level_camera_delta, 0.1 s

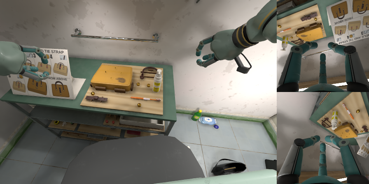R 248 275 406, -19 79 58, -98 -12 -15, 17, tips 0 -18 147, 13 8 147, -14 8 147. L -348 275 341, 6 79 61, -99 13 -6, 34, tips 0 25 147, 22 -13 146, -22 -13 146. Base. Head -6 50. Camera 624, 0 77 64, 100 0 0

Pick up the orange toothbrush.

R500500498500500500489t500506499i495497499m506497499 L500500499500500500501t500500500i500500500m500500500
